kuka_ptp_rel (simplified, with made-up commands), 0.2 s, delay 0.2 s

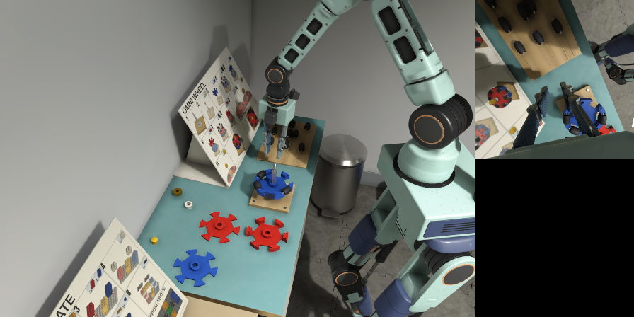R joints 54 37 13 115 -15 30 -84, 350 -301 88, 0 0 -100, -80 60 0, 31. Torso joints 410. Base. Camera 603 796 996, -10 -76 -65, -99 12 0

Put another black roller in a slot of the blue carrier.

PTP_REL {A1 4.64, A2 2.27, A3 0.35, A4 -2.98, A5 -1.59, A6 1.11, A7 -10.14}
SET_torso({t1 -0.8})
